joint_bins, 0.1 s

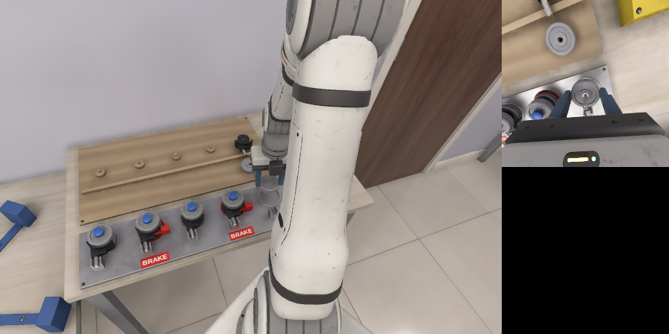R joints 48 21 132 -1 27 -6, 315 -282 947, -1 0 -100, -66 -75 0, 54. Torso joints 553. Base. Camera 50 155 1594, 39 -52 -76, -74 -66 6

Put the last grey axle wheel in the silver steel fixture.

129 131 130 128 123 128 103 128 128 128 128
